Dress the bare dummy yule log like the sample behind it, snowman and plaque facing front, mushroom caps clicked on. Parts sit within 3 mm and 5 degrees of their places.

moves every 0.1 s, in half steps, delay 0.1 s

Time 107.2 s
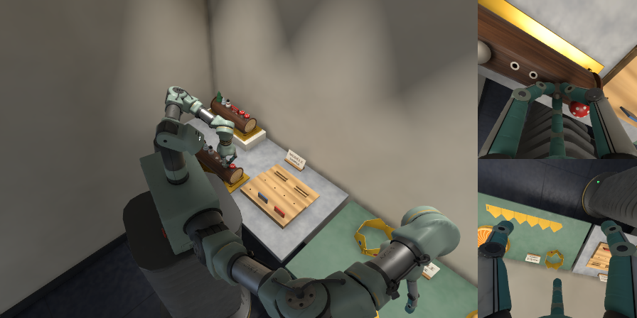C547 R589680317500600500455500589142t500418647i571541647m429541647e528634284 L482770497500600500597500526011t500513647i511493646m488493646e423692530

L498496499t500497499i498502499m503502499
Lt500501500i501500500m499500500
L498494499t500502500i501499500m498499500
L498474499t500503500i502498500m498499500
L495450502t500499500i500500499m501500500
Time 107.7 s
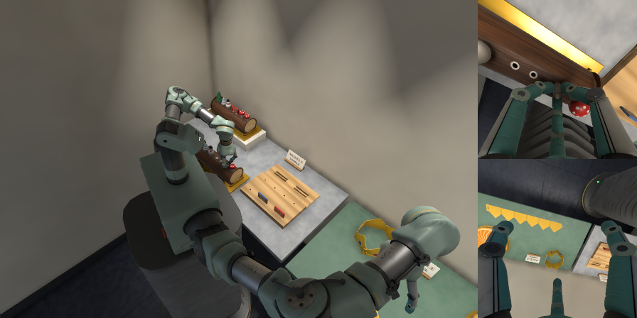C547 R589680317500600500455500589142t500418647i571541647m429541647e528634284 L482770497500600500597500526014t500515647i513493646m486492647e423692530

L480420518t500503500i503498500m498499500
L462402539t500512500i510494500m490494500
L433406571500498500500t500514500i512493501
L408422598500496500500m492496500
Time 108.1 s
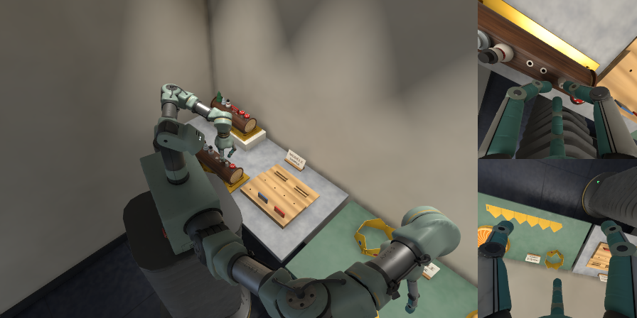C547 R590680317500600500455500589142t500418647i571541647m429541647e528634284 L479758500500600500597500526028t500522647i518489646m481488647e417688529

L389446619m496498500
L382466627498494499500
L378482632500494500500
L378494632500494500500
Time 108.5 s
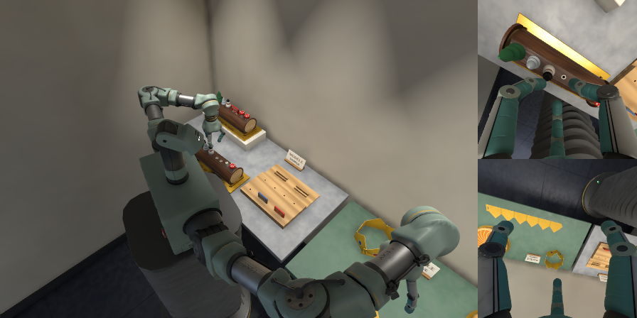C547 R589680317500600500455500589142t500418647i571541647m429541647e528634284 L462749519500600500596500529042t500529647i525485647m475486647e394686523

L376506631502494501500e418506450
L378514632502494501500e437508457
L378522632502494501500
L379530630
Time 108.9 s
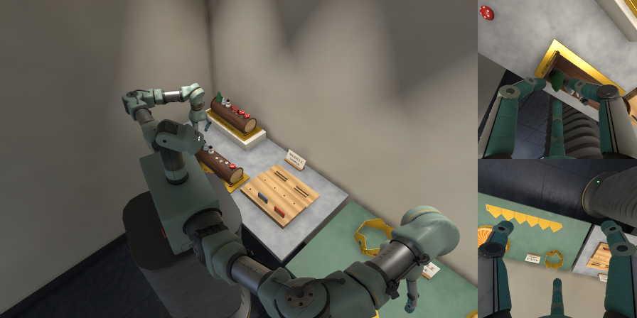C547 R589680317500600500455500589142t500418647i571541647m429541647e528634285 L443750541500600499595500532042t500529647i525485647m475485647e379687514

L380540628502496501500
L380550626502494501500e504506501
L385562624502494501500
L390574617502494501500
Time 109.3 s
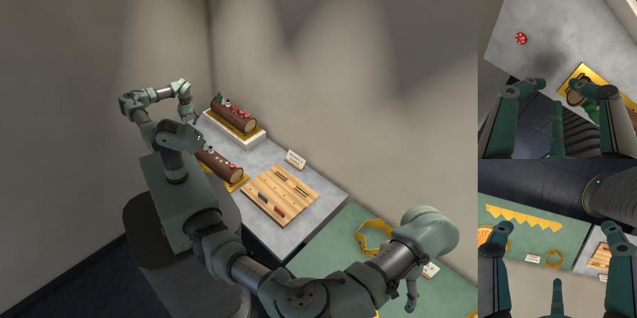C547 R589680317500600500455500589142t500418647i571541647m429541647e528634284 L424757562500600499594500535042t500529647i525485647m475485647e375687512

L401594606502494501500
L412608593
L435610572502496501500
L456600550
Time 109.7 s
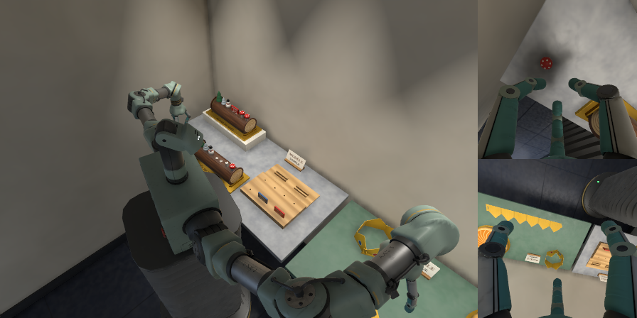C547 R589680317500600500455500589142t500418647i571541647m429541647e528634284 L409773578501600498593500538042t500529647i525485647m475485647e383689517

L474574529506498500500
L486548514
L495524502504498500500
L499512497
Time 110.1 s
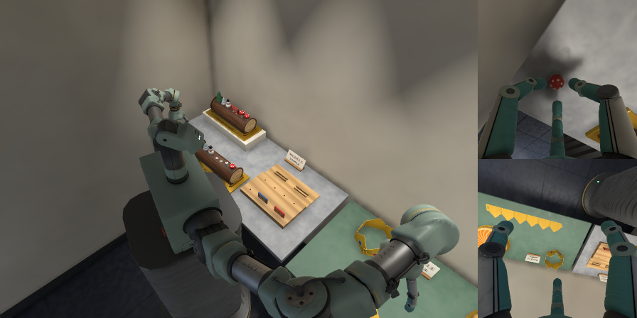C547 R589680318500600500455500589142t500418647i571541647m429541647e528634284 L405785584501600500592500539042t500529647i525485647m475485647e395691523

hold
hold
hold
hold
